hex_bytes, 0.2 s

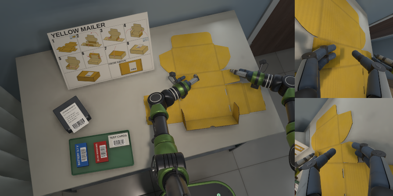R 433 1283 583, -50 67 55, 84 54 9, 43, tips 0 -29 145, 12 28 147, -12 36 147. L 212 1299 556, 45 59 68, 77 -63 4, 39, tips 0 29 145, 12 -27 146, -12 -27 146. Base. Camera 2144, 1 94 33, 100 -1 0

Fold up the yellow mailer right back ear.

8438337AC800800800B388008008008008008008007DA7F38008008008008008008BD800800800800800800800800800800800800
